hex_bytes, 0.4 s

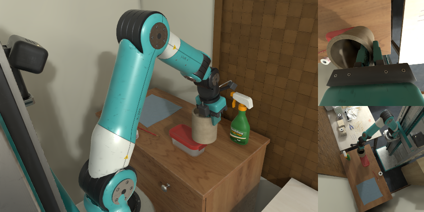R 166 497 752, 20 97 16, 64 0 -77, 14. Camera 698, -3 50 87, 100 7 0

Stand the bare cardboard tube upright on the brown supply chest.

A7F41F8AE800800800FFF
